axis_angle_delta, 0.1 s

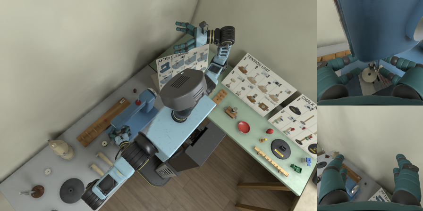R 304 -265 619, 78 56 -28, 61 -79 10, 112, tips 19 -66 131, 19 66 131, -19 66 131, -19 -66 131. L 326 150 85, 88 -36 -31, -38 -93 0, 38, tips 19 27 112, 19 -27 111, -19 -27 112, -19 27 112. Base. Camera -2 308 1290, 18 -35 -92, -73 -68 12

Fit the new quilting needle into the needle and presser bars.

right position: 0.0 0.0 0.0
left position: 0.1 0.2 -0.8; rotation: 0.35 0.81 0.48 2.0; gripper: 3.8; thumb: 0.0 0.0 0.0; index: 0.0 0.0 0.0; middle: 0.0 -0.1 0.0; ring: 0.0 0.0 0.0
base: 0.0 0.0 0.0
